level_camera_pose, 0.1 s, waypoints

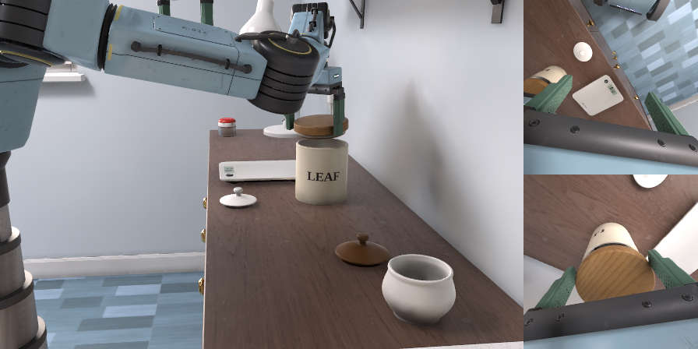R 107 184 1025, 6 100 7, -78 0 63, 107. L -155 4 1060, 0 100 0, -77 0 64, 110. Camera 1147, 0 27 96, 100 0 0
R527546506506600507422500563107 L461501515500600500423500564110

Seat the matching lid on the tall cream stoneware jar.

R527547506505600507422500563090
